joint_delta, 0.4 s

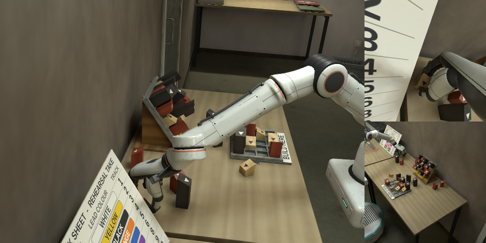R joints -21 51 70 -59 55 72, 810 173 35, 1 0 -100, 79 -61 1, 34, tips 21 38 176, 34 93 178, 9 94 178, -14 57 91, -30 56 82. Torso joints 508. Base. Camera 698 1163 814, 1 -90 -44, -100 -4 6

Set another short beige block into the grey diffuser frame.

R514423543519511445484t504537488i497480494m499483493r500501494l500502495 B500500500
